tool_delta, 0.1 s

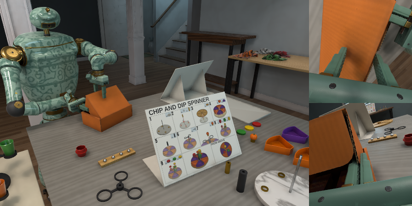R -384 511 1130, 77 1 -64, -64 7 -77, 2. L -321 450 1191, -1 100 0, -82 -1 57, 53. Base. Camera 617, 0 39 92, 100 1 0

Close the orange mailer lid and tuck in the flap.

R500501500500500499498 L499499502501500500499 B500500500
